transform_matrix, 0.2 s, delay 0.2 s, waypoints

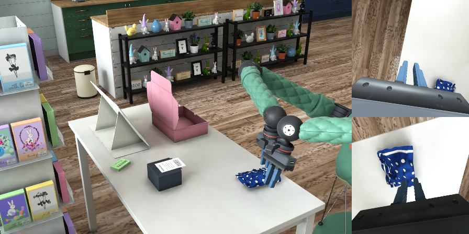R 721 3 106, 14 1 -99, -9 100 0, 18. L 847 195 169, 34 3 -94, 8 -100 0, 16. Base. Camera 1584 1092 954, -36 -83 -42, -91 40 -2
right matrix: -0.986 -0.088 0.140 0.721 -0.088 0.996 0.008 0.003 -0.140 -0.005 -0.990 0.106; gripper: 0.018
left matrix: 0.936 0.083 0.341 0.847 0.078 -0.997 0.029 0.195 0.343 -0.001 -0.939 0.169; gripper: 0.016
base: 0.000 0.000 0.000

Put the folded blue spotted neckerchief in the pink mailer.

right matrix: -0.986 -0.088 0.141 0.721 -0.088 0.996 0.008 0.003 -0.141 -0.004 -0.990 0.102; gripper: 0.042
left matrix: 0.936 0.083 0.341 0.847 0.078 -0.997 0.030 0.195 0.343 -0.002 -0.939 0.169
base: 0.000 0.000 0.001
